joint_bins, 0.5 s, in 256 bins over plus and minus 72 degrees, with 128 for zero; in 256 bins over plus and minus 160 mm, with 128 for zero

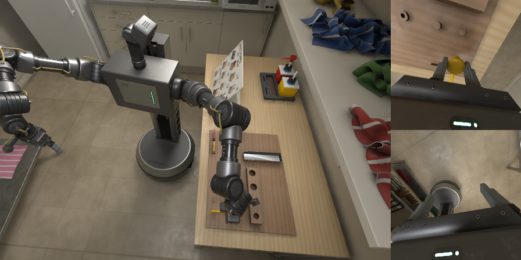R joints 136 33 -128 103 -73 35 152, 516 -300 151, -1 0 -100, 0 -100 0, 110. L joints -49 143 13 69 -54 46 36, 568 562 78, -1 0 -100, 98 19 -1, 38. Torso joints 613. Base. Camera 752 447 949, -53 -12 -84, -25 97 2

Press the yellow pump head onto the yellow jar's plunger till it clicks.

126 127 127 125 128 128 126 255 126 130 128 125 128 130 128 67 128 43 121 145
